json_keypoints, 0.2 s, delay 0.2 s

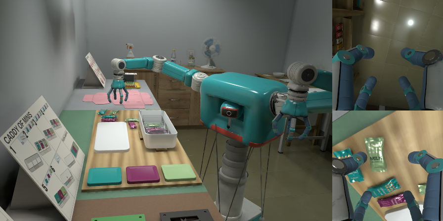R 459 -566 880, 1 0 -100, 13 99 0, 82, tips 0 -48 123, 48 0 123, 0 47 123, -47 0 123. L 334 443 990, 0 0 -100, -85 -52 0, 57, tips 0 35 123, 35 0 123, 0 -35 123, -35 0 123. Base. Camera 1209 865 1323, -59 -75 -30, -80 60 5
{"right": {"points": [458.5, -566.2, 1000.4, 452.9, -616.3, 880.3, 466.0, -515.5, 880.6], "thumb": [0.0, -47.6, 123.2], "index": [47.6, 0.0, 123.4], "middle": [0.0, 47.4, 123.2], "ring": [-47.5, 0.0, 122.9]}, "left": {"points": [335.1, 443.2, 1109.7, 301.8, 423.1, 989.9, 367.1, 463.1, 989.5], "thumb": [0.0, 34.9, 123.1], "index": [35.0, 0.0, 123.0], "middle": [0.0, -35.1, 122.9], "ring": [-35.3, 0.0, 123.4]}, "base": [0.0, 0.0, 0.000]}

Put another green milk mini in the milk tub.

{"right": {"points": [456.9, -591.4, 955.1, 452.6, -641.9, 835.0, 462.7, -540.8, 835.1], "thumb": [0.0, -47.8, 123.2], "index": [47.9, 0.0, 123.4], "middle": [0.0, 47.3, 123.2], "ring": [-47.2, 0.0, 122.9]}, "left": {"points": [335.5, 443.4, 1109.5, 302.3, 423.3, 989.7, 367.5, 463.2, 989.3], "thumb": [0.0, 34.4, 123.1], "index": [35.1, 0.0, 123.0], "middle": [0.0, -35.5, 123.7], "ring": [-34.9, 0.0, 123.3]}}
